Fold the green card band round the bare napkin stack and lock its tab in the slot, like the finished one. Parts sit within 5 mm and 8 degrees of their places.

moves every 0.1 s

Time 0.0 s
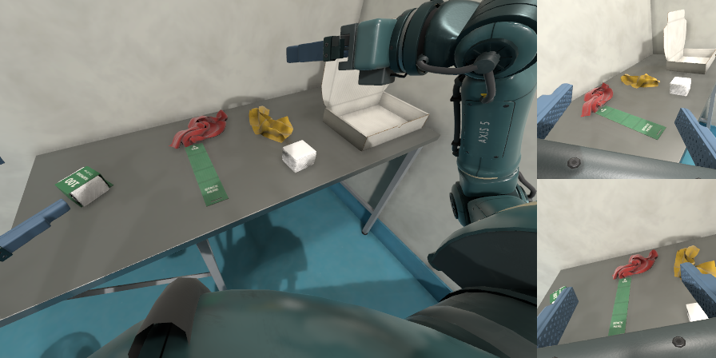C546 R519529348439528574579512560110e593576309 L415557304542507591584535459110e408607204

hold
B501499501
B504495504
B508490508
B512485512
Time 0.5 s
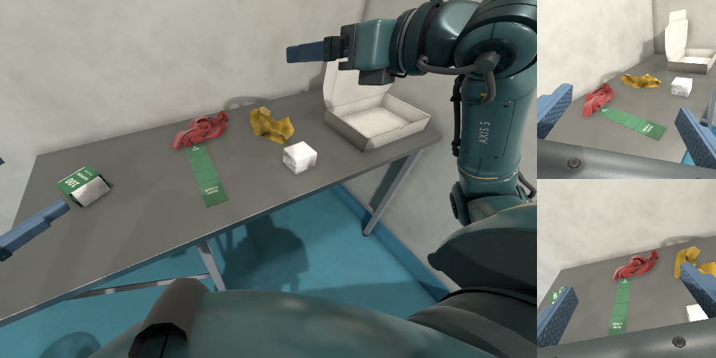C546 R519529348439528574579512560110e593576310 L415557304542507591584535459110e408607204

B516480515
B520476519
B523472522
B525470524
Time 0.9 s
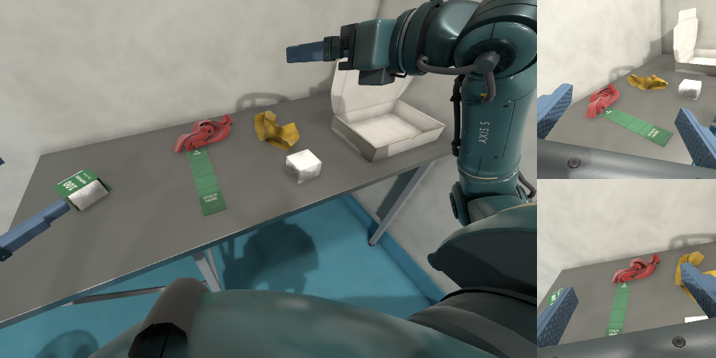C546 R519529348439528574579512560110e593576310 L415557304542507591584535459110e408607204

B527467526
B530465528
B531464529
B531463530
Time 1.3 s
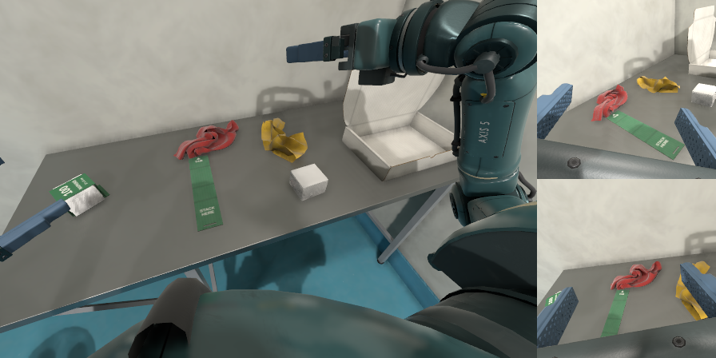C546 R519529348439528574579512560110e593576309 L415557304542507591584535459110e408607204

B531463530
B531463530
B529465528
B527467526
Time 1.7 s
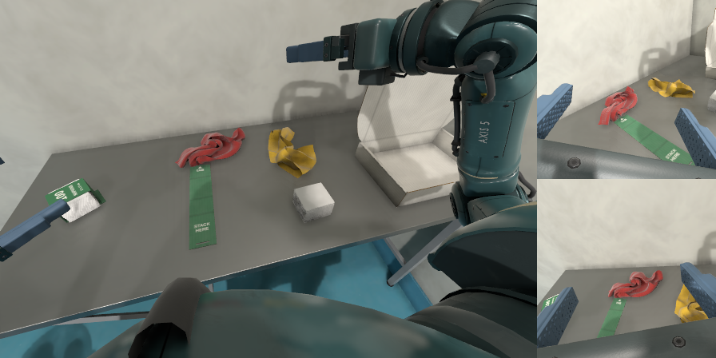C546 R519529348439528574579512560110e593576309 L415557304542507591584535459110e408607204

B525470524
B523473522
B519477519
B516481515
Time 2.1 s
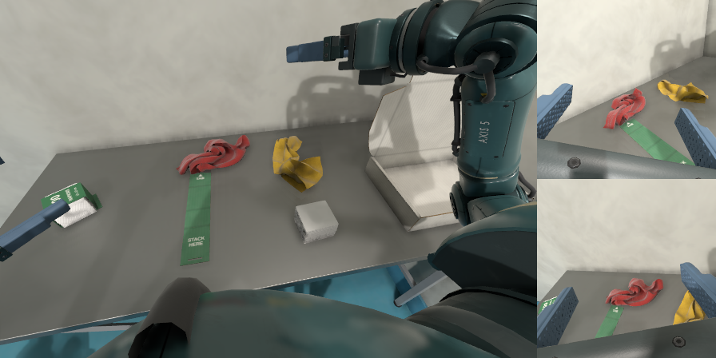C546 R519529348439528574579512560110e593576309 L415557304542507591584535459110e408607204

B512486511
B508490508
hold
hold
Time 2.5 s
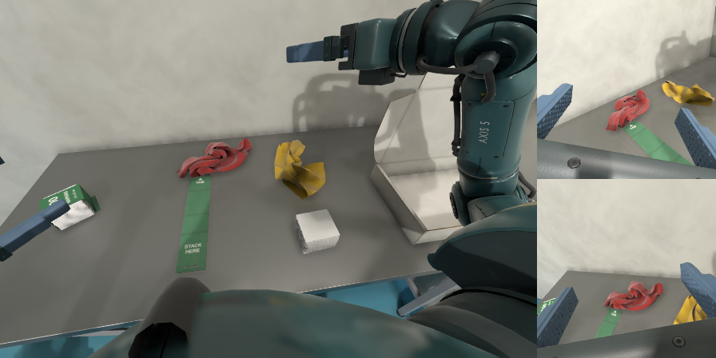C546 R519529348439528574579512560110e593576309 L415557304542507591584535459110e408607204

hold
hold
hold
hold
hold
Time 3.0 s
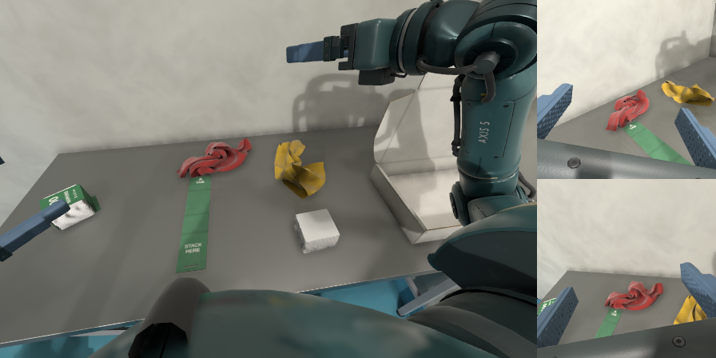C546 R519529348439528574579512560110e593576309 L415557304542507591584535459110e408607204

R502507505500496497500 L496506504498500500500
R504515510499491495500 L493512508495501501500
R506525511498486492500 L490519512492501501500
R507532508498484491500 L489523513490501501500
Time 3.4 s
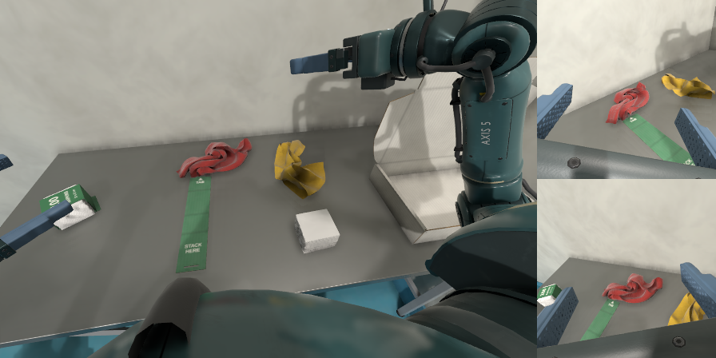C546 R520535351433534566572508569110e596579305 L413561307543513590583533456110e405606205

R508537504498483490500 L494525510489501502500
R509539500499483490500e506514480 L500525505488502502500
R508541494499483490500e505514480 L505525502488502502500
R506542487498483490500e505512480 L507524500488501502500
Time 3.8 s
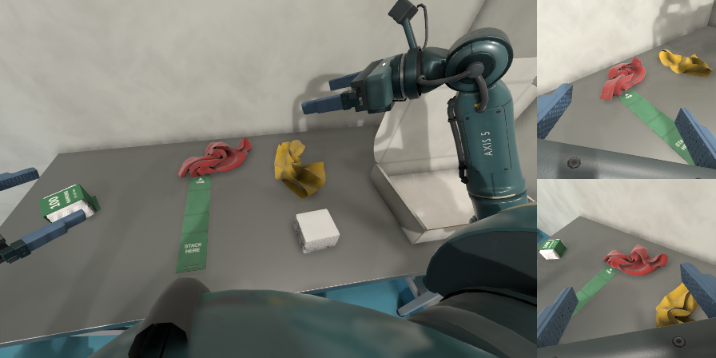C546 R523551351425546547553500585110e599585296 L412572310544529585581527448110e400603205

R505544481498483489500e506510479 L509523499487501502500
R505544477498483489500e506509479 L510523498487502501500
R504543475498483489500e506508480 L510523497487502501500
R504541474499483489500 L510522496488501502500
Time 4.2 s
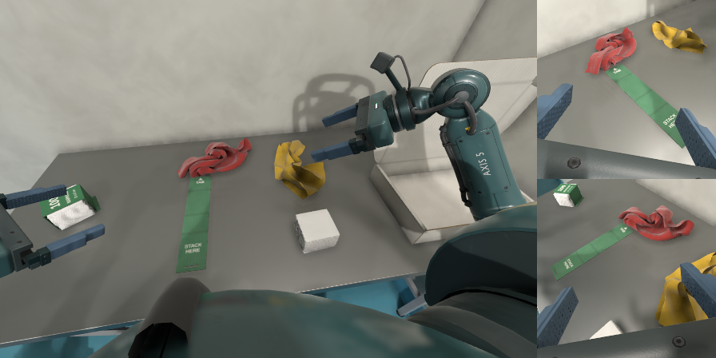C546 R525567344423557529533496594110e602590287 L415581309545543578580519443110e397600205

R504541475499483489500 L511522496488501502500
R505540476498483489500 L511522495488502502500
R506539478498483490500 L510522495487502502500
R506539478498483489500 L510521494487502502500
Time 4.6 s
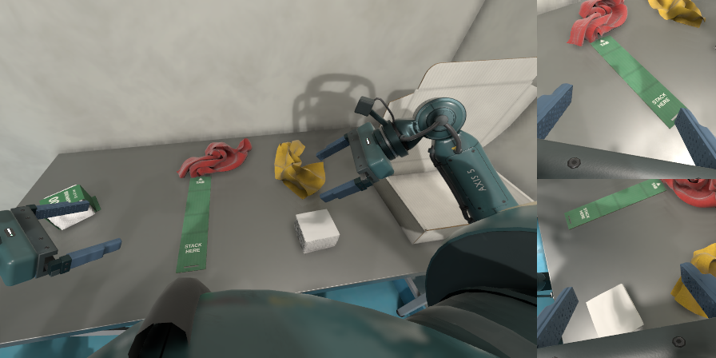C546 R527587332430571507504495600110e605590280 L421592307546559566578509438110e394598206

R506539479498483489500 L510520495488502502500
R507537480498484490500e503499496 L509518495490501501500e499500507
R506530484498487492500 L507514496492501501500
R504522488499490494500 L505509497494501501500
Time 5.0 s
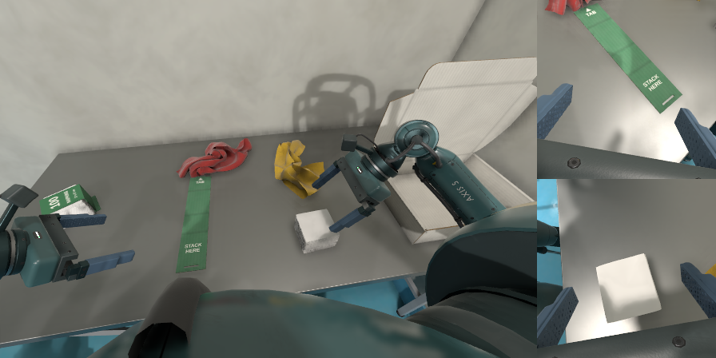C546 R530601324441580490481499598110e606590278 L424599305546569556577501436110e393597209

R502512493499495496500 L502504499
R501504498
hold
R500499501500500500500
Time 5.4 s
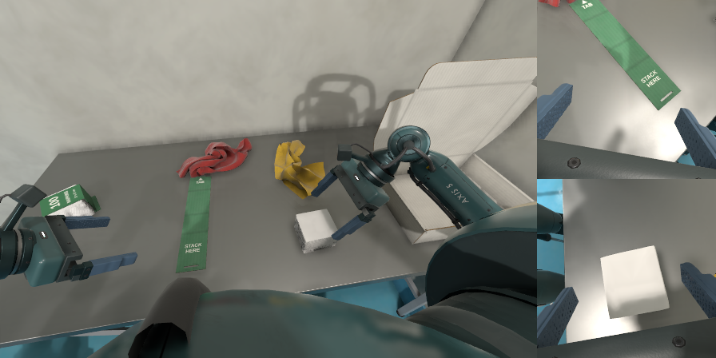C546 R531605323444582486477500597110e607589278 L425600305546571554576500435110e392597210

hold
R499501500500500500491
R494508500
R488516500
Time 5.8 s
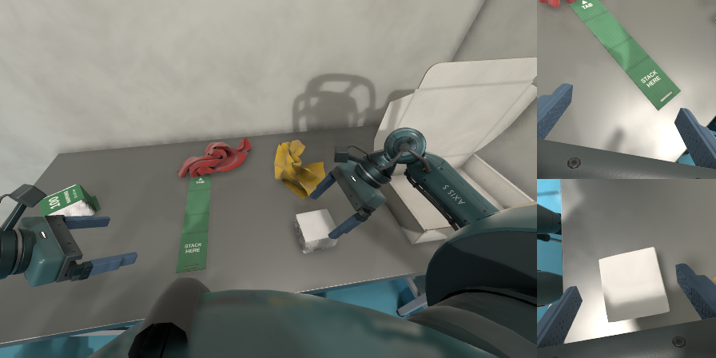C546 R529607323444582486477500597101e606590278 L425600305546571554576500435110e392597210

R487522499
R489525499
R493527499
R495526499
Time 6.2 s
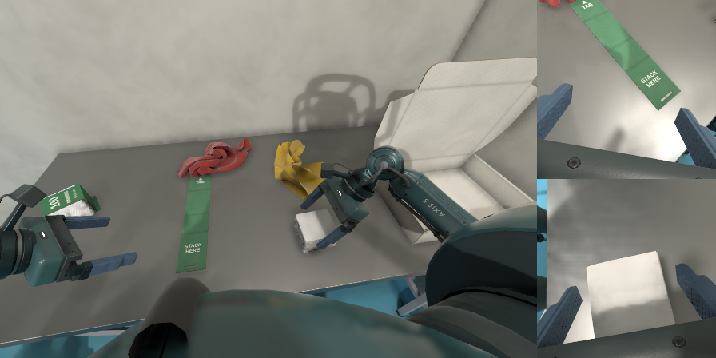C546 R525617322444582486477500597101e604593277 L425600305546571554576500435110e392597210

R497523499e495508492
R498519499e495507493
R499511499
hold
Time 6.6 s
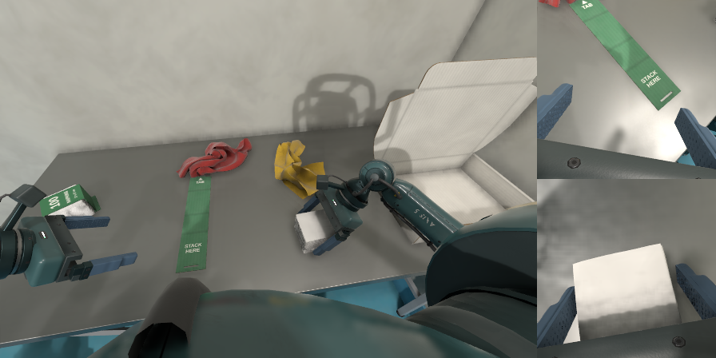C546 R524624322444582486477500597101e602596274 L425600305546571554576500435110e392597210

hold
hold
R500500500500499500496
R500501500
R500501500500500500496
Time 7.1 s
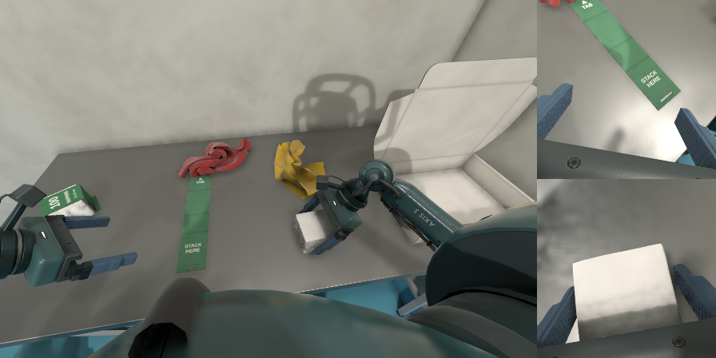C546 R524624322444582486476500597093e602596274 L425600305546571554576500435110e392597210

R500501500
R500500500500500500496
hold
R500500500500500500496
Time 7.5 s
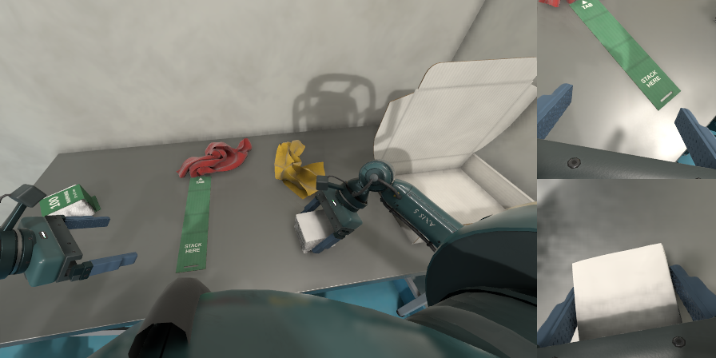C546 R524624322444582486476500597089e602596274 L425600305546571554576500435110e392597210

hold
R500500500500500500496
hold
R500500500500500500496
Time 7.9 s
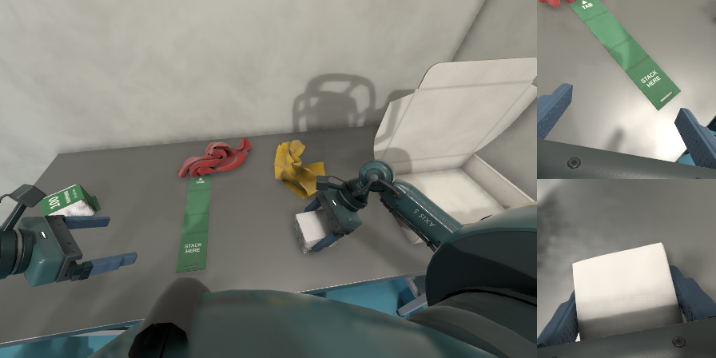C546 R524624322444582486476500597081e602596274 L425600305546571554576500435110e392597210

hold
R500500500500500500496
hold
R500500500500500500496
R500500500500500500506
R500500500500500499506
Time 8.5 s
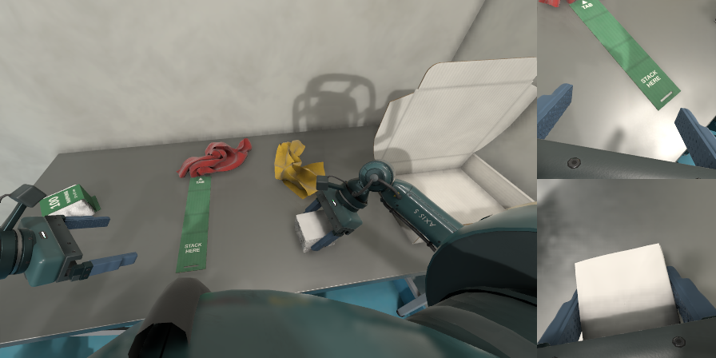C546 R524624322444582486476500597076e602596274 L425600305546571554576500435110e392597210

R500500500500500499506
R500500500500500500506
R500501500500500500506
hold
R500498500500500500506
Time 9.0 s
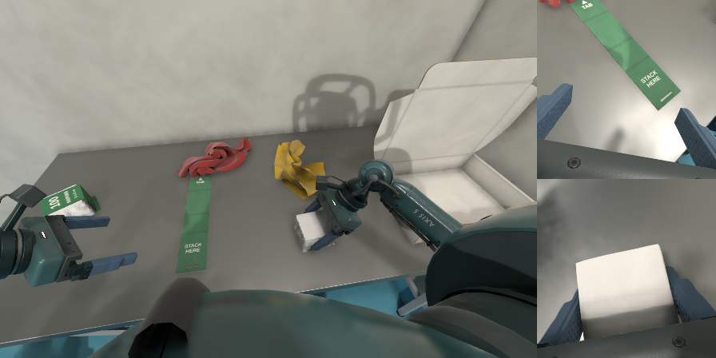C546 R524624322444582487476500597075e602596274 L425600305546571554576500435110e392597210

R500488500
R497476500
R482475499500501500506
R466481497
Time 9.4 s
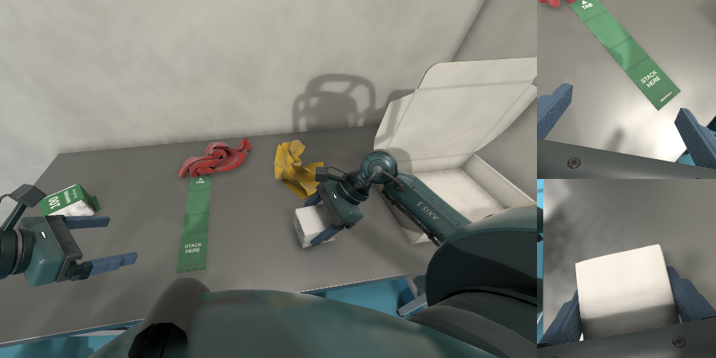C546 R521617322444582487477500597076e601595278 L425600305546571554576500435110e392597210

R453490495500501500506e468516521
R448497494500502500500e461519519
R445500493500502500506e458518517
R446501494500502500506e457515516
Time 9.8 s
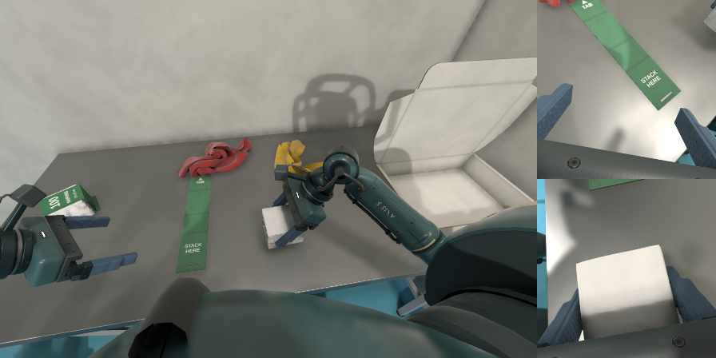C546 R500615319444582488479500598076e585602287 L425600305546571554576500435110e392597210

R446500494501502500506e456512514
R446500494e455510512
R445500493500502500506e453507511
R446501494500502500500e454505509
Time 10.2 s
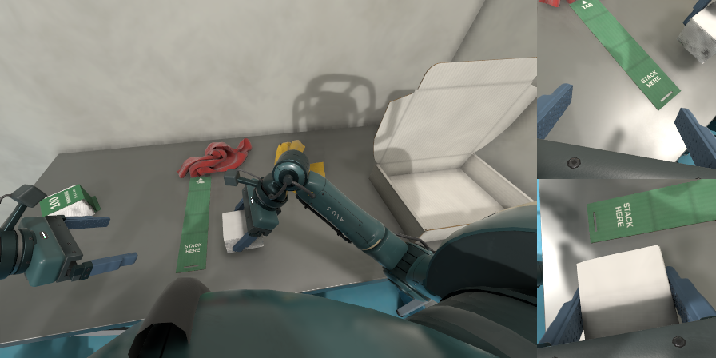C546 R480615317444582489481500598075e566606293 L425600305545571554576500435110e392597210

R447500494501502501506e455502507
R447500494501502501500e455500505
R448501494500502500506e456497503
R451503494500502500500e459495501
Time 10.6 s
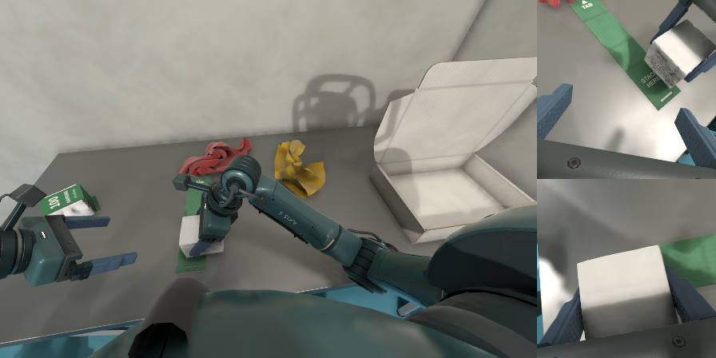C546 R454615314444582491485500599074e546606295 L425600305546571554576500435110e392597210

R468510496e476498497
R487517498500500500506
R498513500500500501500
R500505501
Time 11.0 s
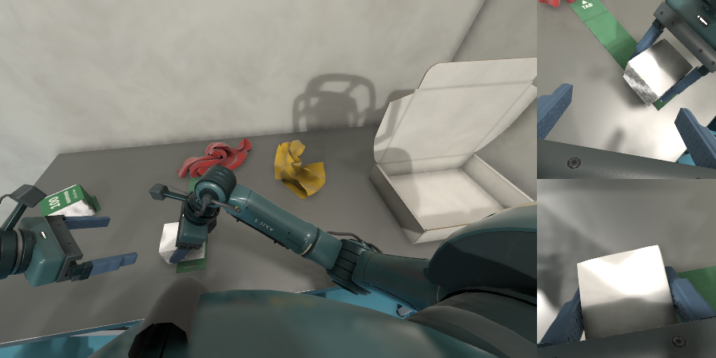C546 R445620313443582492486500599074e540606294 L425600305546571554576500435110e392597210

hold
hold
R505501501
R508503501
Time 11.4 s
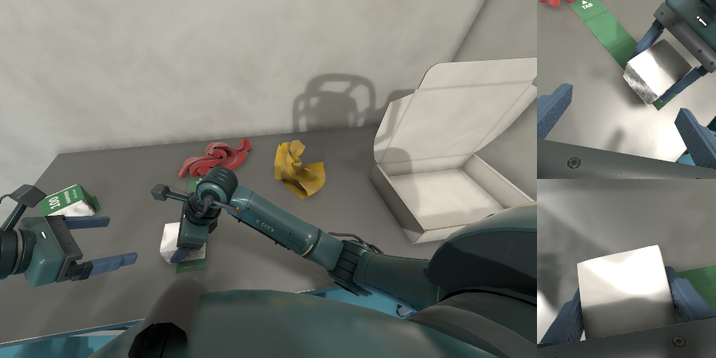C546 R446620313443582492486500599074e541606293 L425600305546571554576500435110e392597210

R506505501
R502506500
R500507500
R500507500
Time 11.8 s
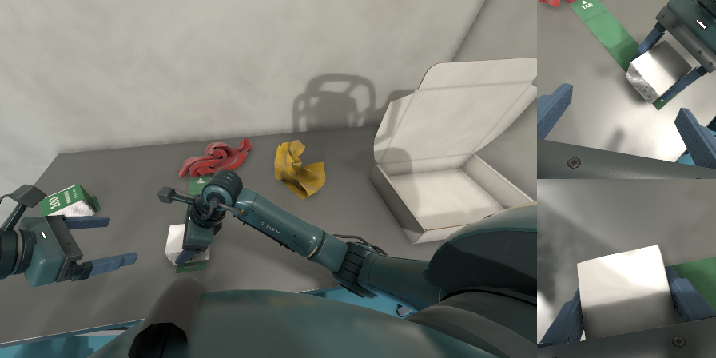C546 R448623314443582492486500599074e543607293 L425600305546571554576500435110e392597210

R501504500
hold
hold
R500502500500500499533 L503502512499495500473
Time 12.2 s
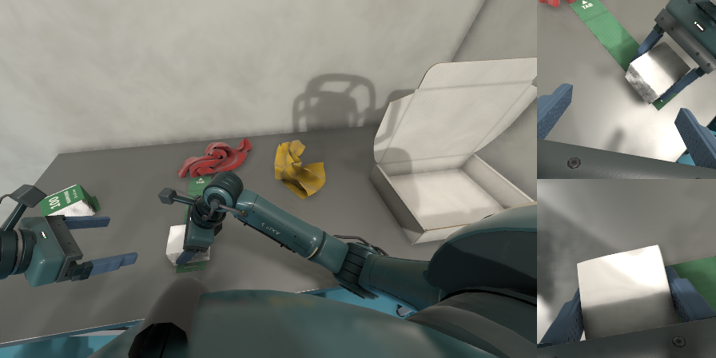C546 R448624314443582492486500599074e543607293 L425600305545571554577500436110e392597210

R502501500 L507504526498490500500
R510494501 L510506538498485501500
R521485503 L512506544498482501500e519513542
R528477504 L513506547498481501500e524512546
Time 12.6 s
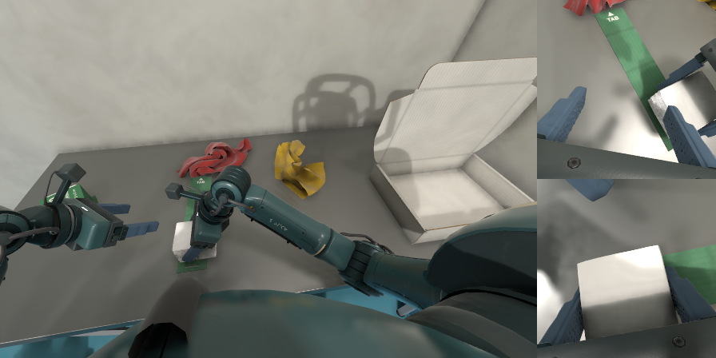C546 R454619314443582492486500599079e546607294 L430603322532573560589499455083e397601224

R531475506500500501500 L513506548497481501500e526508546
R528478516499500503500 L512507547497480501500e527505545
R524484528498501506500 L512507547498480501500e529502544
R518491540498501509500 L513507547498480501500e529498543
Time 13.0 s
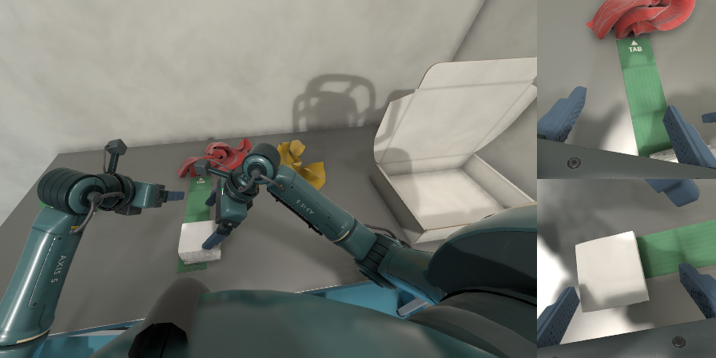C546 R464611321440579492487500599107e555605297 L434605340516576563598498478083e408603243

R513496547499501511500e511496505 L513507546497481501500e519487543
R510499551499501512500e506496505 L513507546497481501500e509478544
R509500551498502513500e502495507 L511508545497481501500e506471544
R507502552498502515500e499495507 L511510543496483500500e508467543
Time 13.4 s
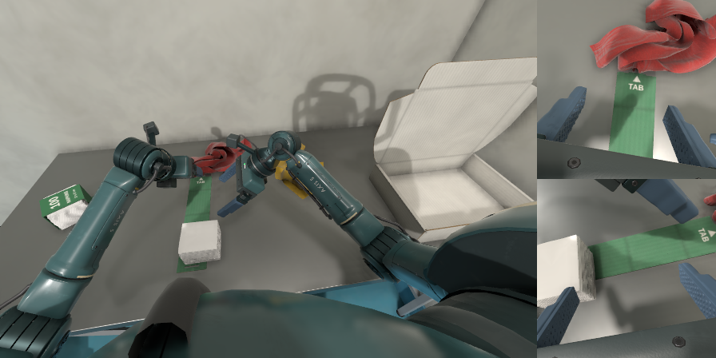C546 R469610341427568491488500599107e558603299 L440608359497579561600499505083e414595262

R504504552499502517500e493495508 L510514541494486500500e510464542
R500507548499502518500e488495508 L506519532491493499500e509465535
R498507544499503518500e484494509 L502522523489499499500e509468528
R498507535499502514500e484493509 L500520516489502498500e509474522
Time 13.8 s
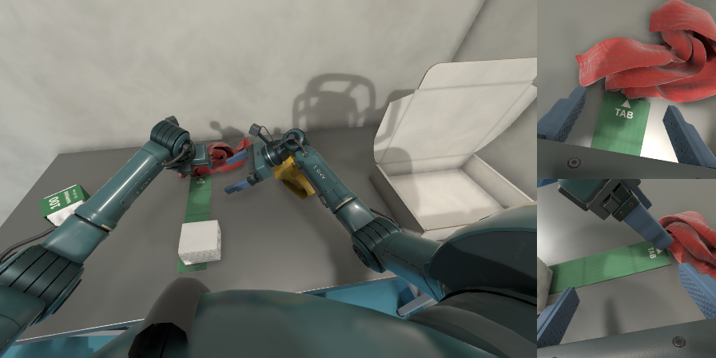C546 R470613365410544492491500600107e554601303 L443617374491587549599501517083e418581277

R498505525499501510500 L500517512491503498500e511482516
R498503513500501506500 L500509506
R499501504
L500500499500500500500
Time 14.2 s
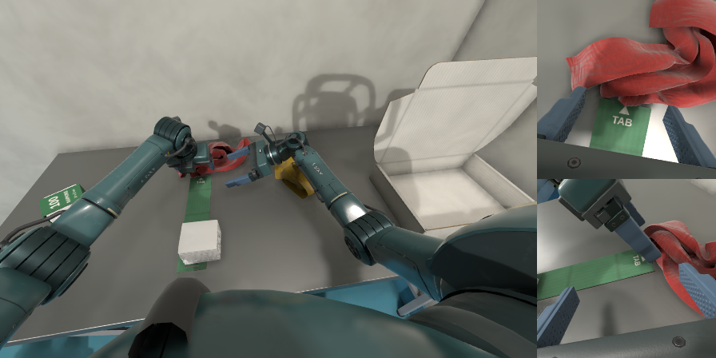C546 R469614370407537493492500600107e550599305 L443620376494590544599500515083e421576281

hold
R499500500500500499460 L500503500499500500497
R496500500500500499460 L501510498500500500497e499501499
R493500500500499500460 L502517496e496501498
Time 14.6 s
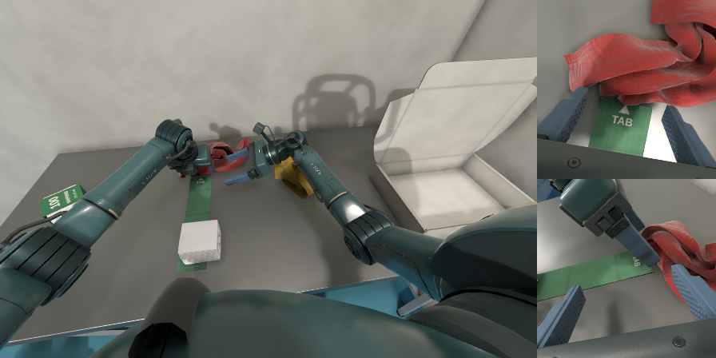C546 R468614370408538493492500600088e549599305 L443623376493590544599500515080e421576281

R494501499500499500460 L502519496
R497500499500500500460 L501515498
R500500500500500500460 L501511499
R500500500500500500460 L500509500
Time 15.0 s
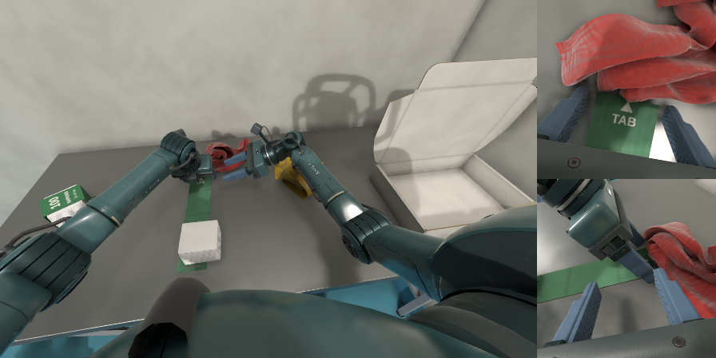C546 R467614370408538492491500600052e548598306 L443629375493590544599500515080e421578280

R500500500500500500460
R500501500499500500460 L500506500499500500500
R500501501499500500461
hold
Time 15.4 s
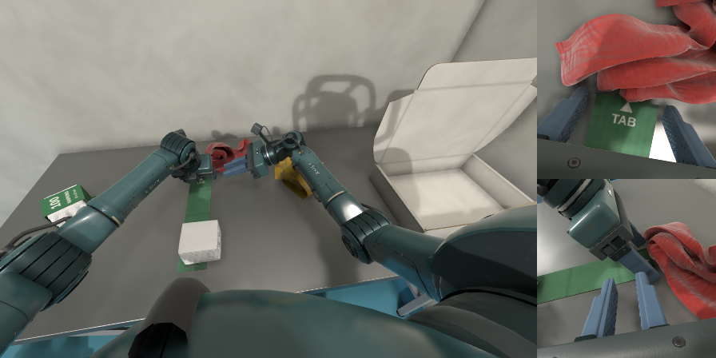C546 R467614370408538492492500600016e548598306 L443629375494590544599500515079e421578281

hold
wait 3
R500501501
hold
hold
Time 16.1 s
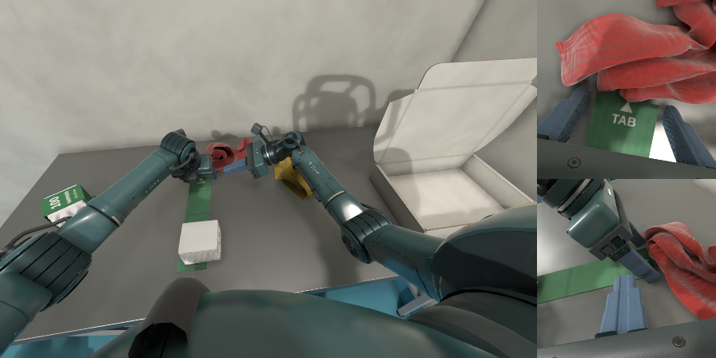C546 R467614370408537492492500600000e548598306 L443629375494590544599500515079e421578281

hold
L500504500500500500497
L500503500
L500502501
L500502501499500500497
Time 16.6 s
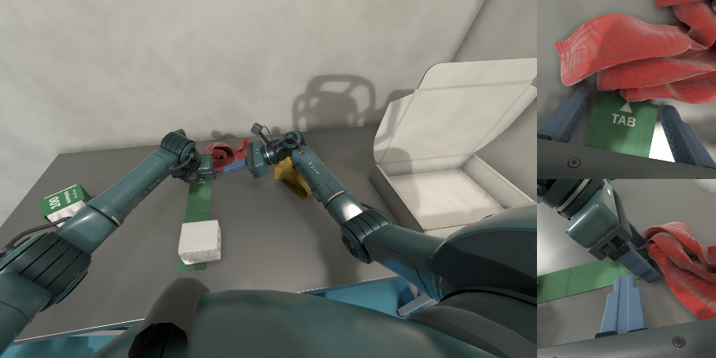C546 R467614370408538492492500600000e548598306 L443629375494590544599500515075e421578280

hold
L499501500500500500497
hold
L499501500500500500497
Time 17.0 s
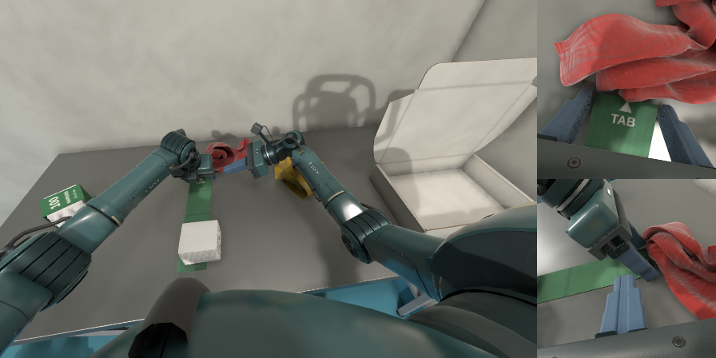C546 R467614370408538492492500600000e548598306 L444629375494590543599500514071e421578280

hold
L500501500500500500497
hold
L500501500500500500497
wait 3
L500499498
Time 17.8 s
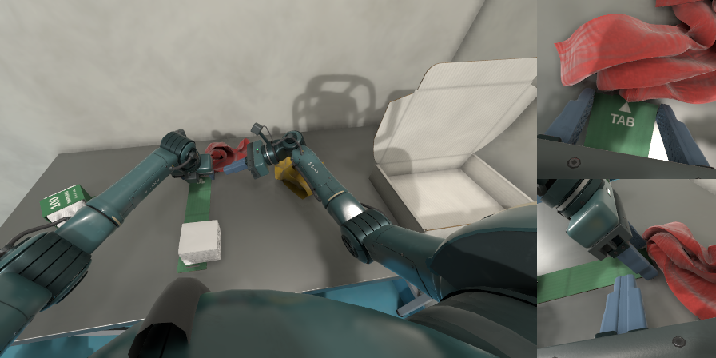C546 R467614370408538492492500600000e548598306 L443629375494590544599500514067e421578280

L500497496
L500494497503500500500
L501491499506500501500
L500490499507500501500
